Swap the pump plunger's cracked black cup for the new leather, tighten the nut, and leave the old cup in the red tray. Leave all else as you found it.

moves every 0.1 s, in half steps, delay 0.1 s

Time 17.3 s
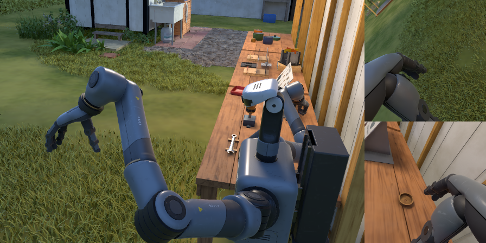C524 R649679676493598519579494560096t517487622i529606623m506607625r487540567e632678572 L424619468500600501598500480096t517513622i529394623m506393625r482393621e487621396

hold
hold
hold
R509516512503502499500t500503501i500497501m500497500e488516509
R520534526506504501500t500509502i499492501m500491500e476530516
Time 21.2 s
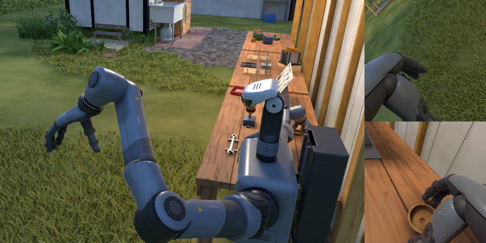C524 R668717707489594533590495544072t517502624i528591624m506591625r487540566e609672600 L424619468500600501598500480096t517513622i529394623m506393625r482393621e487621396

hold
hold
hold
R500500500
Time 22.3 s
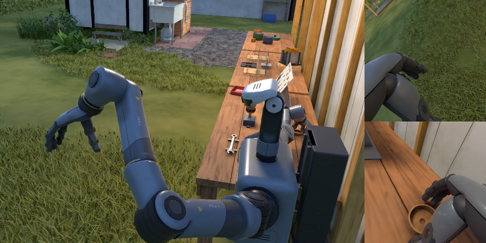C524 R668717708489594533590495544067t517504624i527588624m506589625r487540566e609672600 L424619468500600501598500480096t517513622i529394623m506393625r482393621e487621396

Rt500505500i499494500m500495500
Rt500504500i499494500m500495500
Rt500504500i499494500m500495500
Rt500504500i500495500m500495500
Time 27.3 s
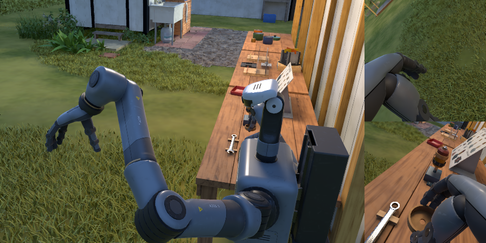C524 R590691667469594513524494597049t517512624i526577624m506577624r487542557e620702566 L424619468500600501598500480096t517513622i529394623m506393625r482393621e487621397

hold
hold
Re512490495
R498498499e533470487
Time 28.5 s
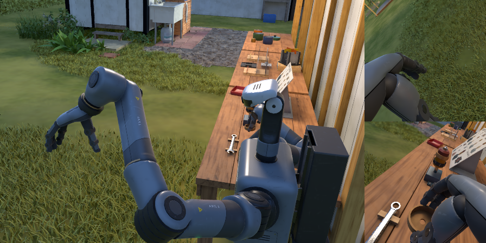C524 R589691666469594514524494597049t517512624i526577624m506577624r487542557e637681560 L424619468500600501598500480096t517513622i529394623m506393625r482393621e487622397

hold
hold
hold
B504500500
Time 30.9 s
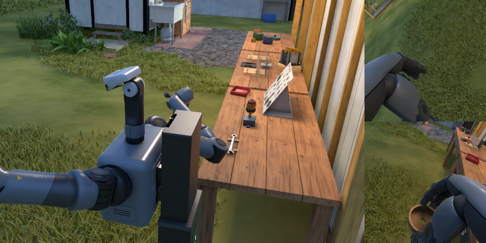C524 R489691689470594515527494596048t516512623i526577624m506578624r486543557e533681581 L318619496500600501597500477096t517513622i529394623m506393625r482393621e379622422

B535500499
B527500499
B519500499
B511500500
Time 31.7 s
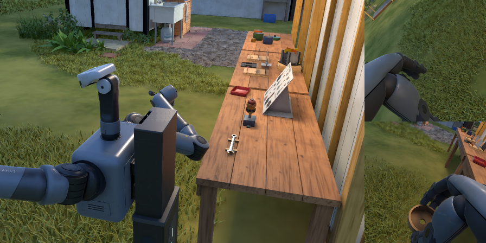C524 R473691693470594515528494596048t516512623i526577624m506578624r486543557e515681585 L300618501500600501597500476096t517513622i529394623m506393625r482393621e360622427

B521499478
R496500502 L492504505 B526499473
B531499469
B536499465
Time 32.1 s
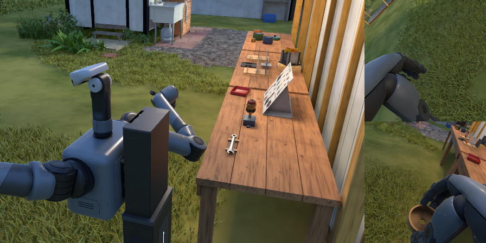C524 R476691694471594517534494594048t516512623i526577624m506578624r486543557e512681583 L291619513500600501595500470096t517513622i529394623m506393625r482393621e346622436

R500502500 B541498459
B545498454
B549498451
R502500501t503514499 B553497447
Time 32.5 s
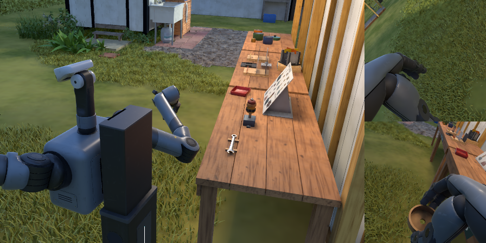C524 R482691694473594520545494589048t516512623i526577624m506578624r486543557e503682580 L276619538500600501591500458096t517513622i529394623m506393625r482393621e321622455

B556497442
L501500503 B560496440
L500500504 B563496438
B565496435
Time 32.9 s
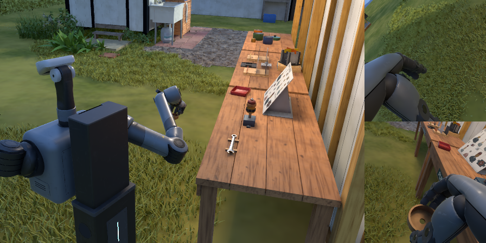C524 R491691694478594525562494578048t518513624i526578624m506578624r486543557e487681577 L258618582500600501581500441096t517513622i529394623m506393625r482393621e281622497

Rt500513498i500493499 B567496433
B570495430
B571495428
R502502501 B572495428
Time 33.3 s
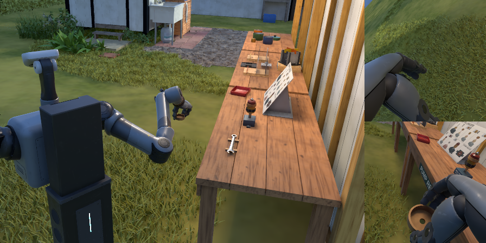C524 R499691692483594529576494565048t517513623i526578624m506578624r486543557e476681577 L250619626500600501568500427096t517513622i529394623m506393625r482393621e259621531

B572495428
B572495428
B572494428
B571494428
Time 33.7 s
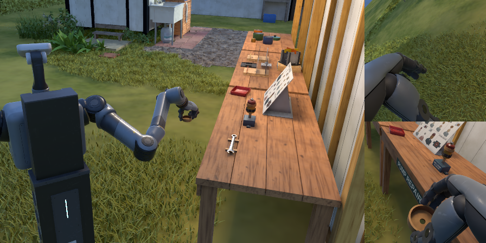C524 R510691686491594532590494544048t517512623i526577624m506578624r486543557e456681582 L251619686501600501548500412096t517513622i529394623m506393625r482393621e235621599

B571494429
B569495434
B568495435
B564495436
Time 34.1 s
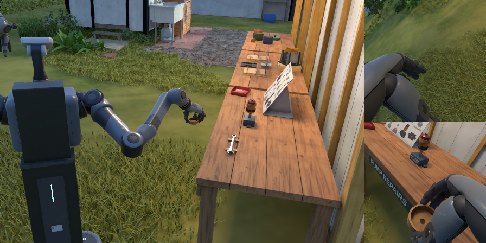C524 R517691680497594534597494525048t517513623i526577624m506578624r486543557e445682588 L264619731501600500529500404096t517513622i529394623m506393625r482393621e231621642

B561496439
B559496443
B556496446
R499500502 B552497449
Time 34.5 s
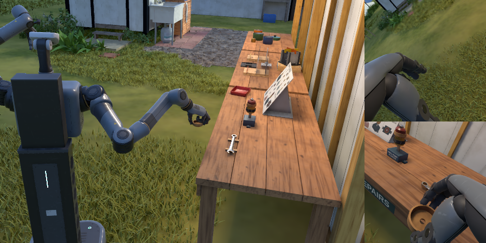C524 R523691673504594533600494506048t517513623i526577624m506578624r486543557e434681597 L285619773501600500510500400096t517513622i529394623m506393625r482393621e235621692

R500500500 B548497455
B544498460
B539498464
L498498496 B535498469
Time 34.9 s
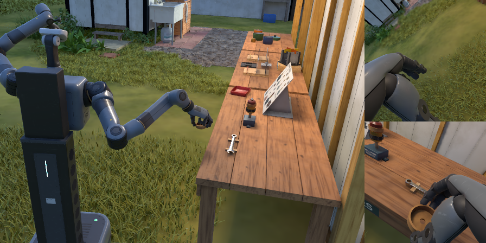C524 R526691666509594532599494490048t517512623i526577624m506578624r486543557e427682605 L307619803501600500494500400096t517513622i529394623m506393625r482393621e245621730

B529499474
R500500500 B524499481
B519499486
R498498499 L496498495 B514499489
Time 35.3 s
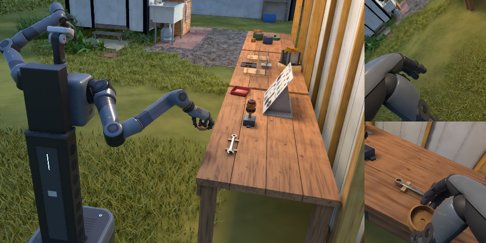C524 R528691663512594531598494481048t517512623i526577624m506578624r486543557e423682611 L322619819501600500484500401096t517513622i529394623m506393625r482393621e254622753

B509499495
hold
L499498497
hold
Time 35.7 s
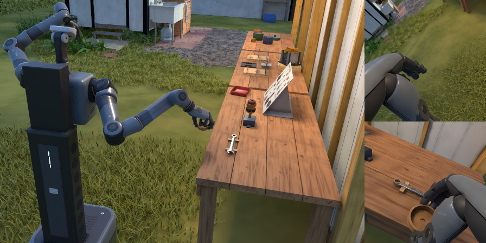C524 R528691664513594531597494479048t517512623i526577624m506578624r486543557e423682614 L326619824501600500483500402096t517513622i529394623m506393625r482393621e256622758

hold
hold
hold
hold
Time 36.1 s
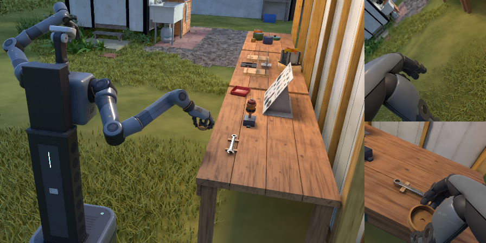C524 R528691663513594531597494479048t517512623i526577624m506578624r486543557e423682613 L326619823501600500482500402096t517513622i529394623m506393625r482393621e256622759

hold
hold
Rt500513499i500493500
B501500499
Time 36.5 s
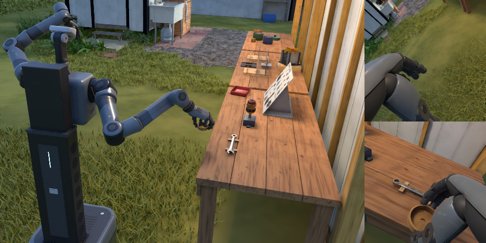C524 R528691663513594531597494478048t517512623i526577624m506578624r486543557e423682613 L326619823501600500482500402096t517513622i529394623m506393625r482393621e256622759

B508500494
B521500484
B535499475
R504502509 B546499471
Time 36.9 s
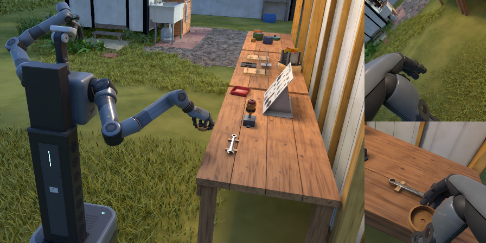C524 R528691659514594531596494475049t516512623i526577625m506578624r486543557e421682614 L332618826501600501479501402096t517513622i529394623m506393625r482393621e260622766

L505506512 B554499467
L502502504 B558499462
R499500497 B557499460
B553499461
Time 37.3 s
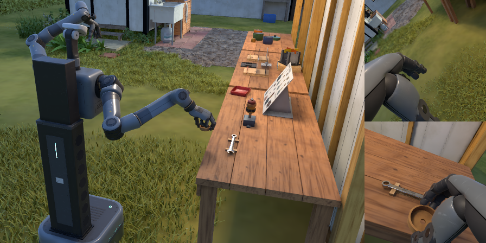C524 R531691661518594529593494464049t516512623i526577625m506578624r486543557e420682628 L356619851501600500467500405096t517513622i529394623m506393625r482393621e277622797

B544500467
R499500497 B531500477
R498498496 B517501487
R496498495 L492494490 B508501497
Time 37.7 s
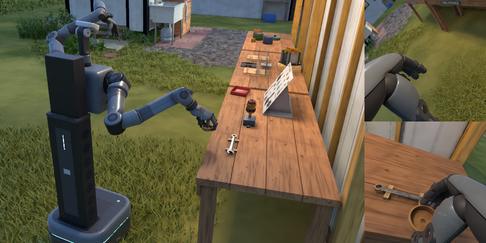C524 R534691661520594526589494454049t516512623i526577625m506578624r486543557e419682640 L380619869500600499458500409096t517513622i529394623m506393625r482393621e295622823

B511501503
L497498498 B523501506
Rt502514499i500494499 B537501510
B548502515
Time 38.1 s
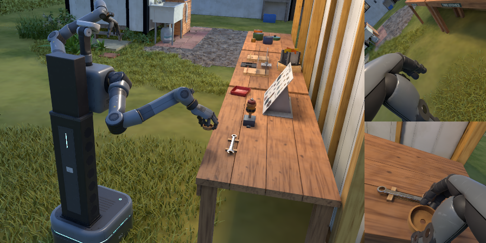C524 R536691666521594527589494454049t516512623i526577625m506578624r486543557e422682646 L381617871501600501458501409096t517513622i529394623m506393625r482393621e298622829

B556502518
B560502518
B560502517
B559502516
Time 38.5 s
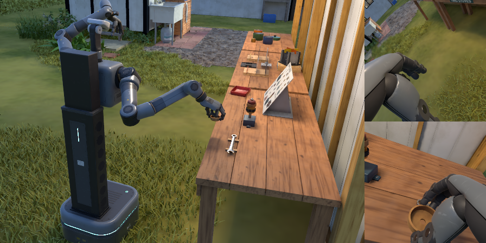C524 R549691699519594528591494459048t516512623i526577625m506578624r486543557e436682671 L383619896501600500463500407096t517513622i529394623m506393625r482393621e301622847

B554501514
B545501511
B534501509
B522501506
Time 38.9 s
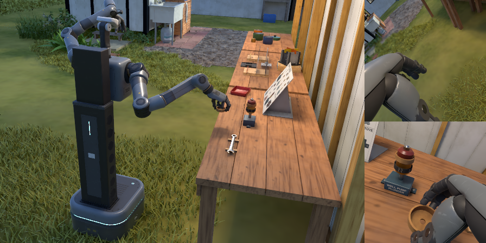C524 R560691730517594528593494464048t516512623i526577625m506578624r486543557e447682696 L384619920501600500467500405096t517513622i529394623m506393625r482393621e305622866

B509501501
hold
hold
hold
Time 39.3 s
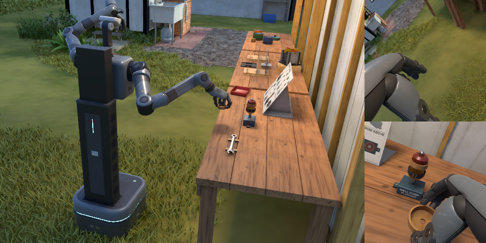C524 R562691737517594529593494465048t516512623i526577625m506578624r486543557e450682703 L384619924501600500468500405096t517513622i529394623m506393625r482393621e306622870

hold
hold
hold
hold
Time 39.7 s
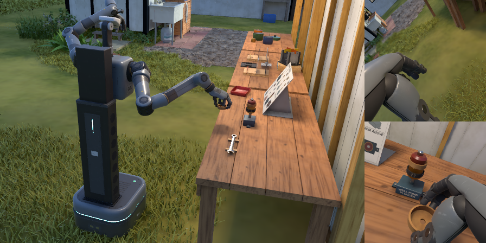C524 R561691737517594529593494465048t516512623i526577625m506578624r486543557e450682702 L384619924501600500468500405096t517513622i529394623m506393625r482393621e305622870

hold
hold
R511508520e518520513 B500500500
R525516540500498500500e541542529
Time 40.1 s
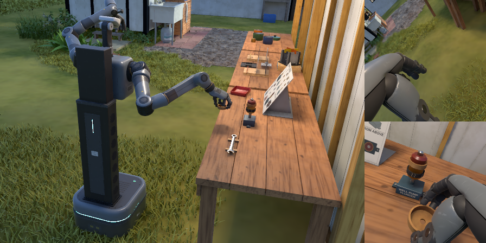C524 R561691737517594529593494465048t516512623i526577625m506578624r486543557e450682702 L384618924501600500468500405096t517513622i529394623m506393625r482393621e305622870

R539526560502498501500e557556545
R546534576502498501500e563542546
R549534582502496501500
R547532581
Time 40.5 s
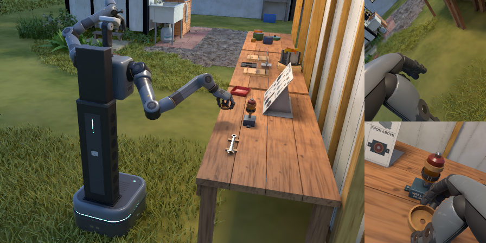C524 R569696749516594530594495466048t516513623i526577625m506578624r486543557e461691711 L384618924501600500468500405096t517513622i529394623m506393625r482393621e305622870

R547532581500498500500
R547536579502496501500
R535546558
R519554534e509512517
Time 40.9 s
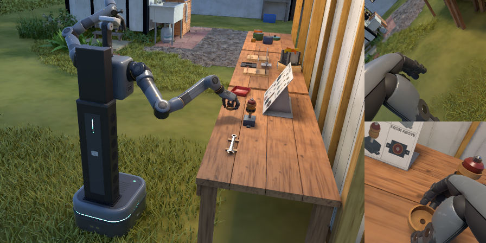C524 R580704767514594531595496469048t516513623i526577625m506578624r486543557e474693719 L384618924501600500468500405096t517513622i529394623m506393625r482393621e305622870

R508546514501500498500
R501530503
R498514499
R498506499
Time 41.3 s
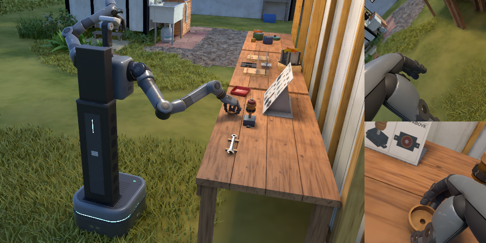C524 R582714772514594531595496469048t516513623i526577625m506578624r486543557e475695722 L384618924501600500468500405096t517513622i529394623m506393625r482393621e305621870

hold
hold
hold
R500502500
R500506500
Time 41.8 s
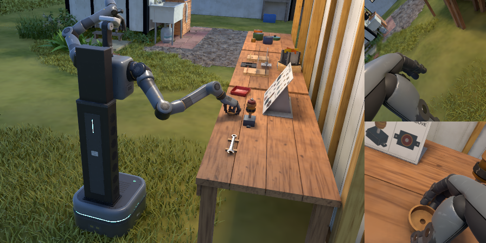C524 R582714772514594531595496469048t516513623i526577625m506578624r486543557e474696722 L384619924501600500468500405096t517513622i529394623m506393625r482393621e305621870

R500508500
R500508500
R500508500
R500500500
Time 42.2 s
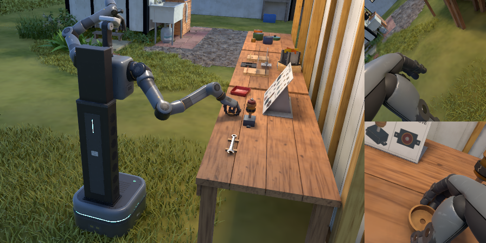C524 R582716772515594531595496469048t516512623i526577625m506578624r486543557e474696722 L384618924501600500468500405096t517513622i529394623m506393625r482393621e305621870

Rt503513499i500493499m499494499
hold
hold
hold
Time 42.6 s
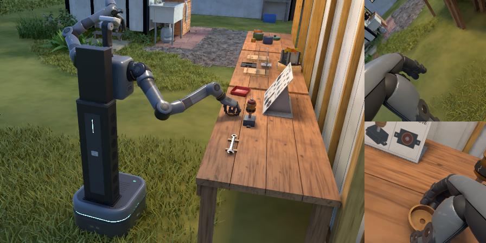C524 R582716772515594531595496469048t518512624i526577625m506577624r486543557e474696722 L384619924501600500468500405096t517513622i529394623m506393625r482393621e305621870

hold
Rt500510499i500495499m499496499
Rt500503500i500499500m500499500
Rt500499500i500501500m500501500
Rt500499500i500501500m500501500
Rt500498500i500502500m500502500
Rt500498500i500502500m500502500
Rt500495500i501507500m500508500r500499502
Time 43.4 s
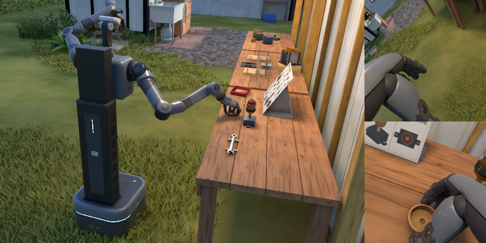C524 R582716772514594531595496469053t518510624i527579624m506579624r486543557e474696722 L384619924501600500468500405096t517513622i529394623m506393625r482393621e305621870

Rt500493500i501509500m500510500r500499505
Rt499495500m500508500r500499505
Rt499498500r500499505
R500496500r500499505
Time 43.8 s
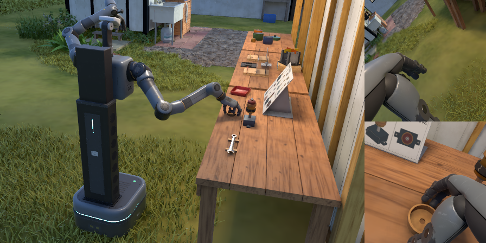C524 R582716772514594531595496469068t517504624i527588625m506589625r487542561e474696722 L384618924501600500468500405096t517513622i529394623m506393625r482393621e305621870

R500488500t500501500r500499504
R500478500r500499503
R500470500
R498466499
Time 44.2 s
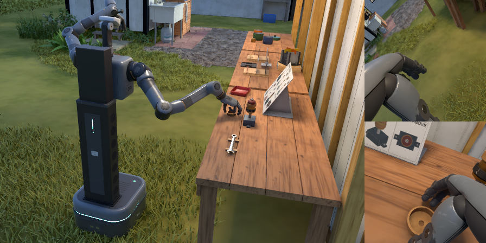C524 R583713772515594531595496469069t517504624i527589625m506589624r487541566e475695722 L384618924501600500468500405096t517513622i529394623m506393625r482393621e305621870

R500470500
R500480500
R500490500
R500496500
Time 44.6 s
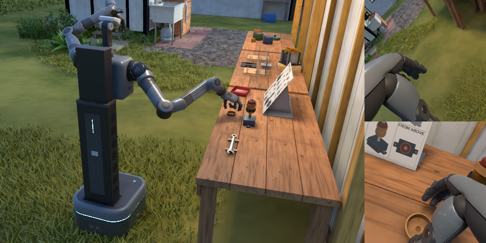C524 R582707772514594531595496469069t517504624i527589625m506589624r487540566e477694722 L384619924501600500468500405096t517513622i529394623m506393625r482393621e305621870

hold
hold
R500478493495498501500t500503500i500496500m500497500
R497454485488494505500t500509500i499490500m500491500
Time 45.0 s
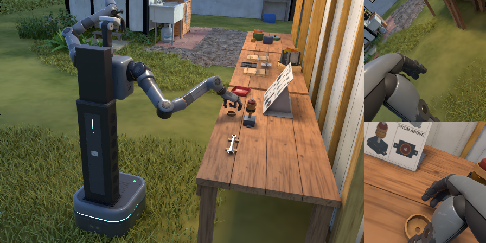C524 R582706772514594531595496469069t517504624i527589625m506589624r487540566e477693722 L384619924501600500468500405096t517513622i529394623m506393625r482393621e305621870

R497430477483490506500t500512500i499487500m500488500
R498416471477490507500t500511500i499488500m500488500e533438487
R498408468476490509500t500510500i499488500m500488500e536432491
R499408469476488509500t500509500i500495500m500495500e534434497
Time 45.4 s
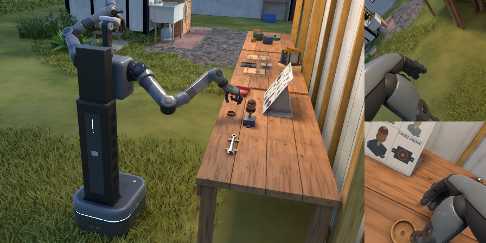C524 R582692767509598520597496475046t517514624i526577625m506578625r487540566e482684719 L384618924501600500468500405096t517513622i529394623m506393625r482393621e305621870

R505412464476488509500t500508500i500495500m500495500
R512420456476488509500t500503500m500496500
R526442441484492507500t500499500i500499500m500499500
R541464427495498501500t500503499i500497499m500498499
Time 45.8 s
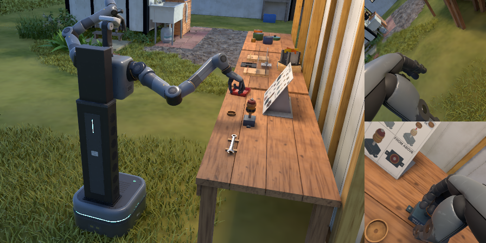C524 R583673757501600503599500485030t517523624i526569625m506570625r487540566e489670720 L384619924501600500468500405096t517513622i529394623m506393625r482393621e305621870

R550480418t500502500i500499500m500499500
R554488420t500504500i500498500m500498500
R544494438t501508498i500497499m500496499r500500498
R529496459t500499500i500501500m500500501r500500501
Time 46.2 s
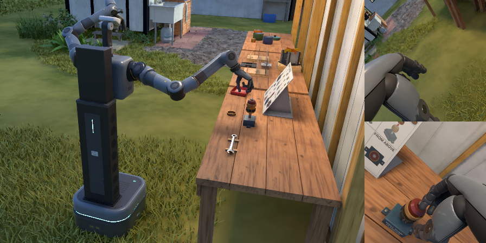C524 R593668741499600501599501486026t517525624i525568624m506569624r487540566e493664722 L384618924501600500468500405096t517513622i529394623m506393625r482393621e305621870

R515498479t500498500m500501500r500500501
R504498493e498494496
Rm500501500
hold
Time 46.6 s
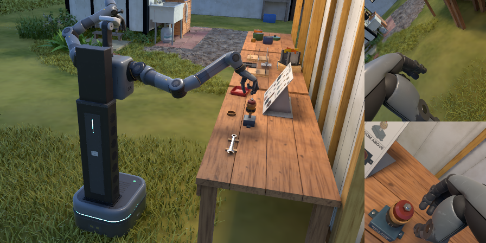C524 R597667735500600501599500486026t517526623i525568624m506568624r487540567e494661723 L384619924501600500468500405096t517513622i529394623m506393625r482393621e305621870

R502504501
R514514511
R530524520
R539536525
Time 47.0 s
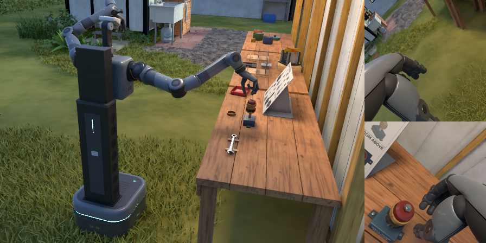C524 R598668736500600500599500486027t517525623i525568624m506569625r487540567e495661723 L384618924501600500468500405096t517513622i529394623m506393625r482393621e305621870

R536544526
R520536514
R505522503
hold
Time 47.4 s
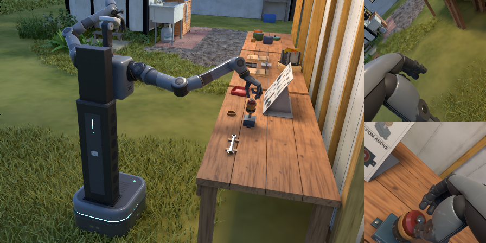C524 R605677741500600500599500486027t517525623i525568624m506569625r487540567e497662727 L384619924501600500468500405096t517513622i529394623m506393625r482393621e305621870

hold
R499500502
hold
hold
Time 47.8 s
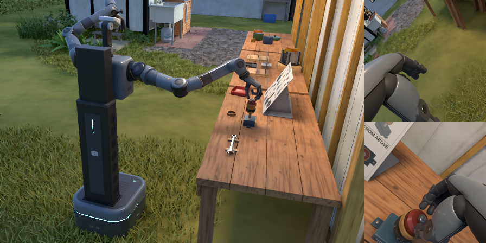C524 R605678741500600500599500486027t517525623i525568624m506569625r487540567e497662727 L384619924501600500468500405096t517513622i529394623m506393625r482393621e305621870

R501502498
hold
R500504500
R499504502
